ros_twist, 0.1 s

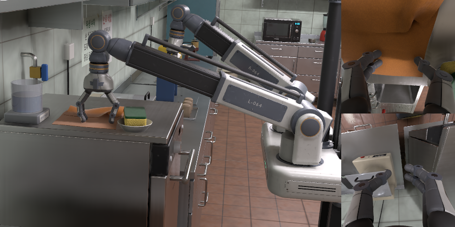R 529 -266 1253, 12 0 -99, 8 100 1, 28, tips 0 -23 146, 12 22 147, -12 22 147. L 697 230 1187, 1 0 -100, -100 -1 -1, 70, tips 0 44 145, 12 -43 147, -12 -43 147. Camera 293 1806 1632, 11 -96 -25, -99 -12 4

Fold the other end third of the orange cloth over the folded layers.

right_twist: {linear: {x: 0.000, y: 0.000, z: 0.000}, angular: {x: 0.00, y: 0.00, z: 0.00}}
right_gripper: {position: 0.028}
right_thumb: {thumb_x: 0.000, thumb_y: 0.000, thumb_z: 0.000}
right_index: {index_x: 0.000, index_y: 0.000, index_z: 0.000}
right_middle: {middle_x: 0.000, middle_y: 0.000, middle_z: 0.000}
left_twist: {linear: {x: 0.005, y: 0.083, z: 0.000}, angular: {x: -0.09, y: 0.03, z: 0.03}}
left_gripper: {position: 0.070}
left_thumb: {thumb_x: 0.000, thumb_y: 0.000, thumb_z: 0.000}
left_index: {index_x: 0.000, index_y: 0.000, index_z: 0.000}
left_middle: {middle_x: 0.000, middle_y: 0.000, middle_z: 0.000}
